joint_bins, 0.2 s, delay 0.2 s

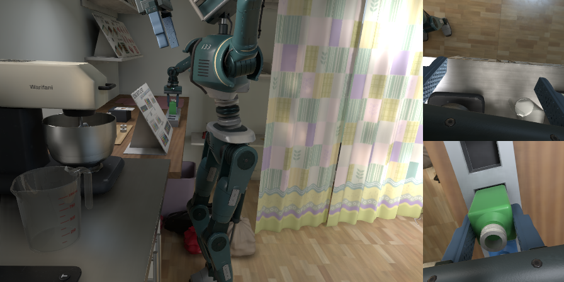R joints 71 126 -107 93 -79 57 -111, 82 -663 952, 1 0 -100, 96 -29 0, 43. L joints -13 141 6 76 -49 107 -30, 363 484 1326, -29 13 -95, 42 91 0, 110. Torso joints 495. Base. Camera 531 1241 1321, -34 -89 -30, -94 34 5

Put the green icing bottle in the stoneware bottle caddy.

129 126 124 127 128 125 128 77 128 128 128 128 128 128 128 255 128 128 128 128
